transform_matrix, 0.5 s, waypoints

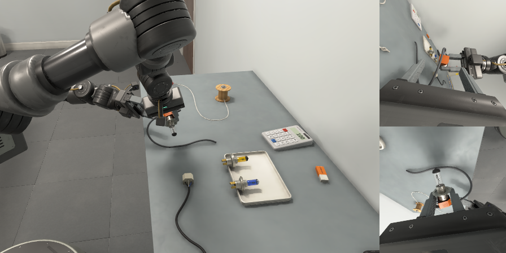R 489 -359 110, 45 16 -88, -70 67 -24, 33. L 499 -281 110, 10 -99 2, -56 -4 83, 85. Camera -148 -883 616, 69 48 -54, 58 -82 1
right matrix: -0.548 -0.702 0.455 0.489 -0.726 0.669 0.158 -0.359 -0.415 -0.244 -0.876 0.110; gripper: 0.033
left matrix: 0.822 -0.560 0.102 0.499 0.097 -0.039 -0.995 -0.281 0.561 0.827 0.022 0.110; gripper: 0.085

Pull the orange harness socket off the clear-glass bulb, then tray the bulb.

right gripper: 0.027
left matrix: 0.821 -0.560 0.111 0.503 0.104 -0.045 -0.994 -0.337 0.561 0.828 0.022 0.114; gripper: 0.055
